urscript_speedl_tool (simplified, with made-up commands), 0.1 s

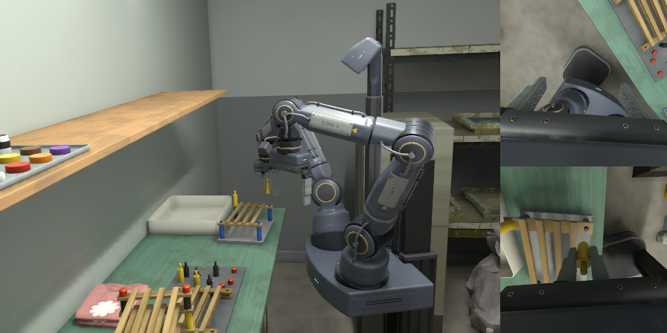R 52 606 2076, 0 100 0, 100 0 -8, 18. L 89 383 1212, 0 100 0, -62 0 79, 110. Base. Camera 793, -1 24 97, 100 4 0

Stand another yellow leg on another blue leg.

right: speedl(in_tool([0.025, 0.012, 0.051, 0.00, 0.00, 0.00]), a=5)
right: rq_move(254)
left: speedl(in_tool([0.000, 0.000, 0.000, 0.00, 0.00, 0.00]), a=5)
left: rq_move(0)
set_base([0.000, 0.000, 0.00])
